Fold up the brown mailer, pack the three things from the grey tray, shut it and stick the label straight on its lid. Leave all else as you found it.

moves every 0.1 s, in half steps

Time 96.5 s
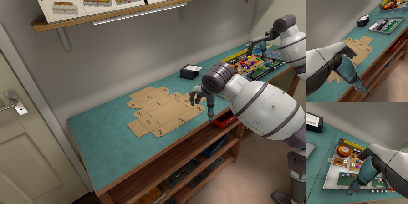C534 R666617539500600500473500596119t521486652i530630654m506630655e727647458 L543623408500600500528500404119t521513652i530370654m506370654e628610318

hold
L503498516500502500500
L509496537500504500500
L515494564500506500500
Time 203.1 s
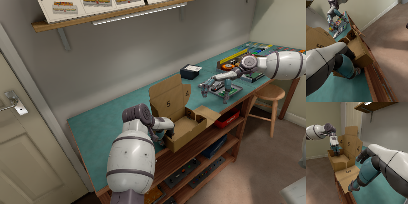C534 R569632447461580455408464516090t521498654i530609655m506608655e720598429 L495651391493599508424500436003t522453652i529430653m507429652e475622264

R526488519529474500500t500509500i500490500m500489500
R524492518527474503500t500510500i500490500m500489500 L498510498500500500500
R520500516523476512500t500510500i500489500m500489500 L495510497503500495500
R517510515518478521500t500510500i500489500m500489500 L493510495508500490500m500513493
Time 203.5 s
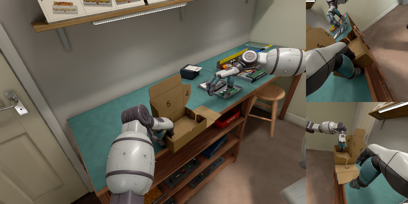C534 R574631451463586465410458493065t521509654i530596655m506594655e720598429 L495651391495599509423503436003t522453652i529430653m507429652e475622264

R517516513515480525500t500510500i500489500m500489500 L491510494513500483500
R515518513514480528500t500510500i500489500m500489500 L488510492516500480500
R513522514514480530500t500510500i500494500m500495500 L488510490520500478500
R511524516514480530500t500511500i500494500m500496500e486546480 L488510492520500476500t502475490i500517493e519514462
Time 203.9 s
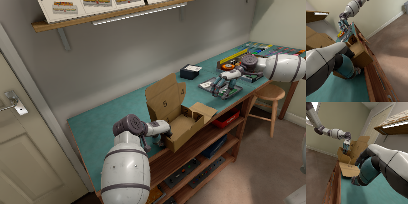C534 R577635454450580467423441475042t521521654i530585655m506583655e719606424 L494651390510597522425522437003t522452651i529429654m507429652e478624257

R511524516514482530500t500511500e480544484 L488510492520500476500e522518467
R509524516512482530500t500512500e477542486 L491510494520500478500
R507522513511484524500t500503499i500497499m500498499e473540489 L491508496517500482500
R504516509507488517500t500506498i500495498m500497499e478528492 L493508495511500485500
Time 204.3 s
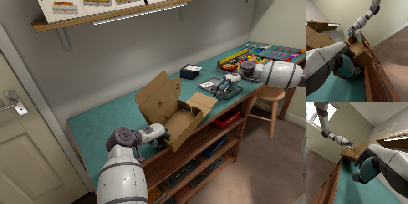C534 R579639456438572468440430461029t522531653i530580654m506581654e715615421 L493651389524591533430540441003t522452652i530429654m507429652e483628252

R501508506504492509500t500503500i501500500m499500500 L495508497507500493500
Rt500504500i500499500m500499500 L498506500504500497500
R500502500t500507499i500497500m500499500 Lm500514492
Rt499500500i500501500m500501500 L498506500
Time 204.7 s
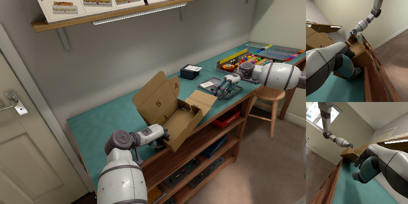C534 R579640457437570467443429459021t522537652i530577654m506579654e713617420 L492651389526590535431543442003t522452652i530429654m506429652e484629251

R498502500t500499500
R484506503500498500500t500497501
R470512504500494500500
R453518499500490500500
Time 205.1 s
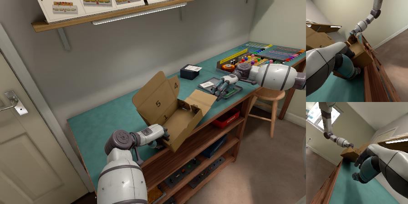C534 R575641457438570465444429457026t521535653i530581654m506581654e709619422 L492651389526590535431543442003t522452652i530429654m506429652e484629251

R442520495500490498500
R441514479e454516513 L500506502495500507500t501476490m501514491
R449504468e475510505 L503504505489500515500
R466500472502500500500e490504502 L507504507482500522500
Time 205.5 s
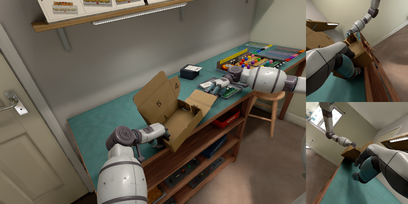C534 R564643452440571462445429455026t521535653i530581654m506581654e700623424 L493651389520593530428535440003t522453652i530429654m505430651e482628252

R480496484504500497500e496500503 L508506509477500529500
R486496491e499496504 L510506510476500531500
R488494490504500497500e501494504 L510508510476500531500
R488496490504500497500 L510508510476500531500t500473489i499514494m501511494
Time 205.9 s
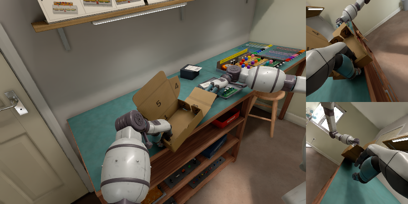C534 R561642449442573464444432453026t521535653i530581654m506581654e699622425 L493651390500599513423508436003t522455652i530431652m506432649e476621259

R488494490505500495500 L510510508476500531500
R481480486508500490500 L510510508479500527500t501471487i500513495
R473464479513500485500 L507510507484500520500
R468458474515500483500m501501501 L503510504490500512500
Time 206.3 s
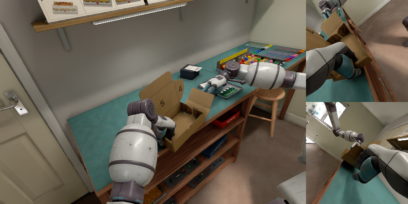C534 R557638446448580470439440448025t521535653i530581654m506581654e698619428 L495651391484599499424487436003t522456652i530432652m506433649e473619269

R468460472514500481500 Lt500469487i499511496m501509495
R465466468514502481500
R463472469515500483500m500501500
R468478474512500487500e476472525
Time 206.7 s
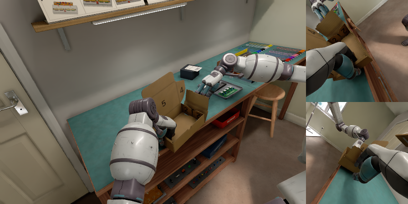C534 R550631440459589479432455443026t521535653i530581654m506581655e694612434 L495651391483598499424486437003t522456652i529432652m506433649e472619270

R476486480507500493500
R488492490503500495500m499501500
hold
hold
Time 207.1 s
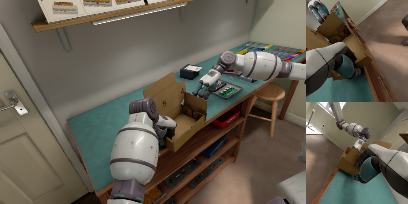C534 R548630438462590481430458442026t521535653i530581654m506581655e691609437 L495651391482598499424486437003t521455652i529431652m506432649e472619270

hold
R500504502 L498510500496500503500
R503506504 L498508500495500505500
R505508505 L500508500493500507500
R505506507 L500508500493500507500
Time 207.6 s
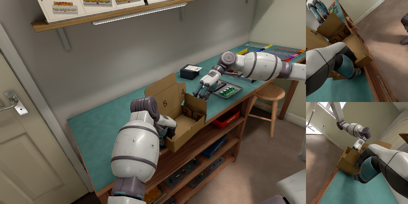C534 R549631439461590481430458442026t521535653i530581654m505582655e692609436 L495651391480598496425482437003t521455652i529431652m506432649e472618272

Rm500500499
L498508498498500502500
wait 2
Rm501501501
R498500498
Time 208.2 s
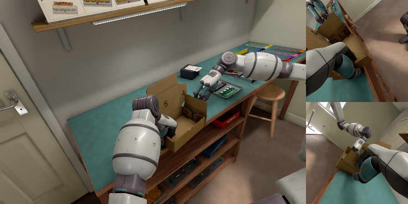C534 R549631439461590481430458442026t521535653i530581654m506581654e692609436 L495651391478597494425479437003t521455652i529431652m506432649e472618273

R490496492
R480490484
R468492472
R458500466m499501500
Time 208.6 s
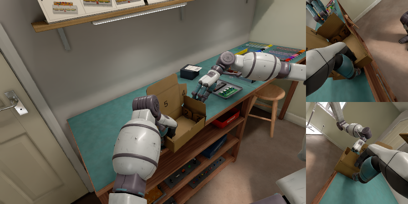C534 R546629436461590481430458442026t521535653i530581654m506581654e690610437 L495651391478597494425479437003t521455652i529431652m506432649e472618273

R456510462505500495500e465502509
R458518464510500490500e462494516
R465524470515500483500e459484520
R473532477518500478500i500503501
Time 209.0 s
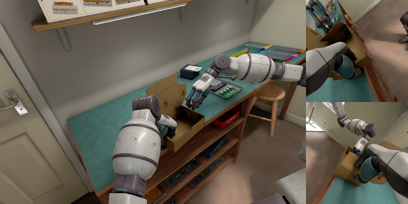C534 R539632430466593485428464440025t521535653i530578653m506582654e682609440 L495651391478597494425479437003t521455652i529431652m506432649e472618273

R483544485516500478500
R488554490514500481500i500504501m500499500
R490558492516500480500i500504501
R491556494520500478500i500502501
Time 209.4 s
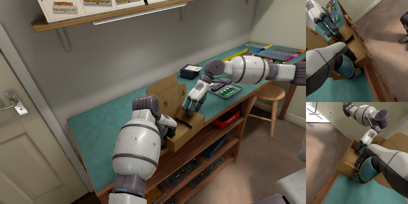C534 R535642427482598498424485437027t521535653i530582655m505582654e674608442 L495651391478597494425479437003t521455652i529431652m506432649e472618273

R493550495518500478500
R493536497513500483500
R498518500i500499500
R500508500504500497500
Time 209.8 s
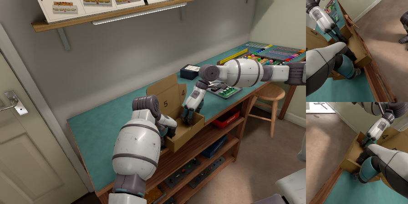C534 R535649426493600507423499436028t521534653i530583655m505582654e668607443 L495651391478597494425479437003t521455652i529431652m506432649e472618273

Ri500498499m501499500
hold
Rt500502500i500497499 Lt499470488i501512496
R501502504496500503500t500505500i500499500m499500500
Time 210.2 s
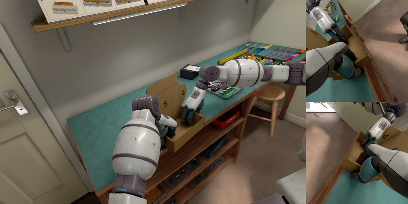C534 R535650426493599508423500436026t521535653i530582655m506582654e668607443 L495651391478597494425479437003t521455652i530431653m506432649e472618273

R504502507495500505500
R506504509491500508500t500506498i500495499m500498499
R506504509492500510500t502517494i499485495m501492497
R506504511492502510500t503529489i499477492m501487495
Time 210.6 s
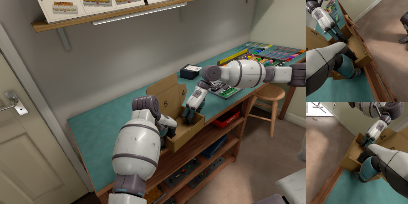C534 R536650427487599502424492436020t522541652i530581654m506582654e672609441 L495651391478597494425479437003t522455653i530431653m506432650e472618273

R506502509493502507500t503530488i499476491m500486495
R504502507497500505500
Ri500481493m500490497
Rt503522491
Ri500484494
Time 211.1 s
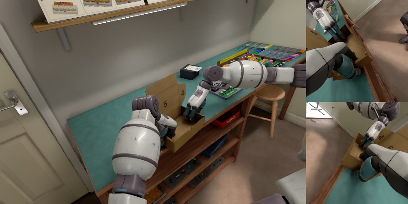C534 R537650428485599500424488436004t522549650i529572652m506574652e674610440 L495651391478597494425479437003t522455653i530431653m506432649e472618273

R496498501t503521492i500486495 L498508502t498473488i499510496m501509495
R491498506502502498500t502515495i500490497m500495499 L494508509t497480492i499505498m501505497
R484500513503504495500t501508498i500495499m500497500e483488507 L487508517502502500500t496487495i500502500m500502500
R480502522505506493500t500503500i500498500m500499500e476486511 L479508529502504500500t496491497i500500501m500499501
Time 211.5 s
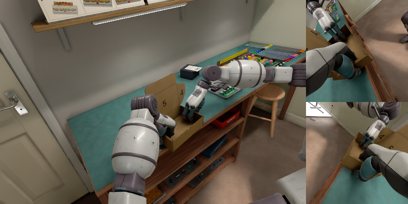C534 R535650430487599502422491438005t521547651i529572653m506574653e673609441 L493651393478597495425480437004t521455652i530430653m506432650e472618274

R475502529507508493500t500501500i500500501e469488510 L473508536502504498500t497494498i500499501m500497503
R473504530506508491500t500499500i500501500m500500499e465490509 L471508540502504498500t498496498i500499500m500497502
R472504532506508491500t500498500e463488509 L469508541504504497500t498496499m500497502
R472506532506510491500t500501500i500499500m500498500 L469508541t499497499m500497502
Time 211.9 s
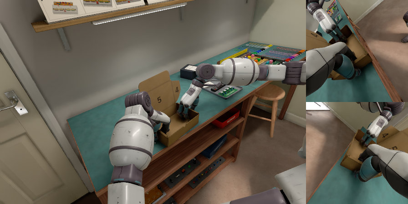C534 R530651437494600507419499442009t521544652i529573653m506575652e666606443 L487651400480598497423482439007t521456653i530429653m506428652e472618281

R474504534508508490500t500502500m500499500 L469508541502504500500i500498501
R479504527507506493500t500501501i500500501m500499501 L469508541504504499500t499498499
R484504522505506495500t500501500 L471508538504502497500i500497501
L474508534502502498500m500499500
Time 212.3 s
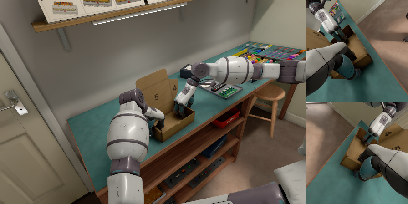C534 R526651442499599511416505446009t521544653i529572654m506574654e659604444 L482651408482598498421485440008t521457652i530430653m506427654e473618288

R497504507 L481508526502502500500t500498500
L487506517
hold
hold
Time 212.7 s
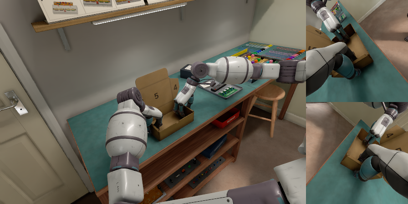C534 R526651442499599511416505446009t521544652i529572654m506574654e659604445 L480651411482598499421485441008t521457653i530429653m506426654e473618291

R500504500
Rt500501500 Li500498501
Lt500499500i500499500
Rt500499500 Lt500501500
Ri500501500m500501500 Lm500499500
Rt500499500i500502500m500502500 Lt500501500i500498500m500498500
Rt500498500 L498506500t500501500m500498500
Rt500497500i500505500m500504500 Lt500503500i500495501m500496500
Rt500492500i500510501m500507500 Lt500508500i500489502m500493500
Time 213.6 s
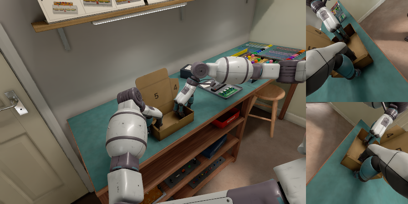C534 R526651442499599511416505446013t521541653i529573653m506576654e659604445 L480651411482598499421485441012t521459653i530429652m506423654e473618291

Rt500489500i500516501m500510500 Lt501511500i500481502m500490500
Ri500517502m500508501 Li500478502
Ri501515501 Li500478503m500496501
Ri501511501 Li500481503
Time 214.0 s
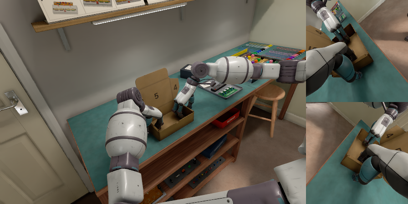C534 R526651442499599511416505446034t521531653i529587654m505586654e659604445 L480651411482598499421485441033t521469653i530416652m506414654e473618291

Rt500499501i501509501 Li500484503
Li500484503
Ri500504501 Lt500501500
R498504500i500503501 L500510502
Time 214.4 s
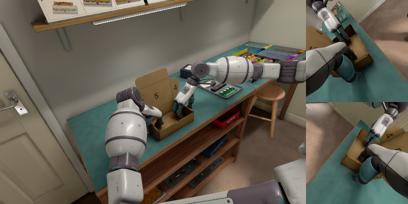C534 R526651442499599511416505446038t521530653i530591654m505586654e659604445 L480650411483598500421486441036t521470653i530412654m506413655e473618291

R498500500i500501501 L500508502m499501499
R498498502i500500501 L500506502
R498496502 L500504502m499502499
Ri500498500 Li500490501m500502499
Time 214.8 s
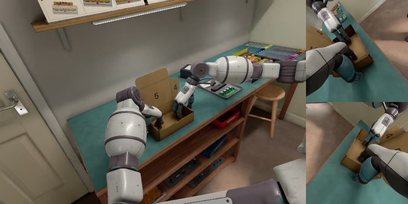C534 R526650442499599511416505446038t521530654i530592655m505586654e659604445 L480650411483598500421486441039t521470653i530409655m505413655e472617291

Ri500496500 Li500493501
Ri500495499 Li500495501
Li500497501m501502500
R500498500t500503500i500496500m500498500 L500506502500500500500i501500500m501500500
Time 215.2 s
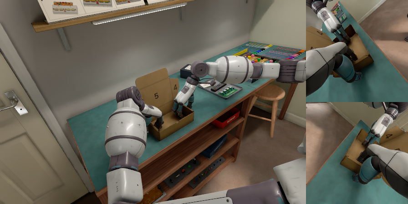C534 R526650442499599512416505446036t521530654i530587655m505586654e659604445 L480649411483598500421486441040t521470653i530406656m506413654e472617291

R499488504497500505500t501502500i500499500m500499500 L498508500503500495500t500497500i500507499
R497474507495502507500t501510498i500494499m500497499 L498508498508500488500i500509499
R499456504495502507500t500502500i500497500m500499500 L495506497514500481500i500508499
R498444500t500504499i500497499m500499500 L493504495518500476500t500497500i500507499
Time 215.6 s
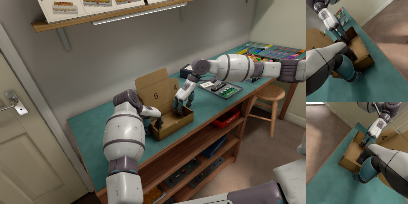C534 R526646443496599509415501447027t522536653i530583654m506584654e660603445 L480650411489599503420493441034t521468653i530413655m506413654e473619288

R498446500t501510497i500493498m500496499 L493504495516500478500i500500499
R498460498t500498500i500501500m500498500 L495502497513500483500t500497500i500499500
R500480500i500502501 L498502498t500496499i500504499m500501499
Rm500501501 L500502500504500497500t501484496i500515497m500506499
